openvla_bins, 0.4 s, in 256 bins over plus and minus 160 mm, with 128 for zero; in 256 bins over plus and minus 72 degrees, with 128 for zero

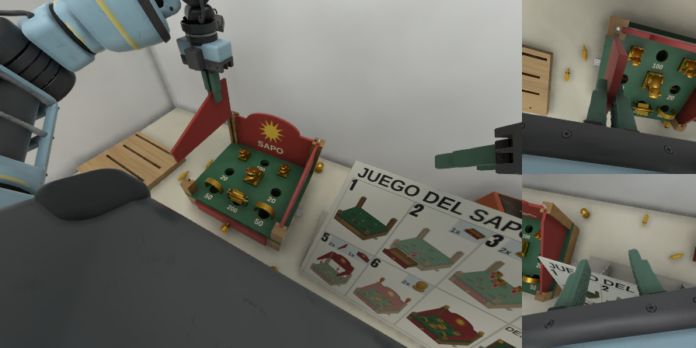R 295 -17 248, 3 5 100, 100 4 -3, 49. L -121 -205 457, 0 62 78, 88 37 -30, 7. Base. Camera 509, 0 -62 -78

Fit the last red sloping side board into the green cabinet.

128 128 128 128 128 128 114 128 132 134 128 128 128 0 128 128 128
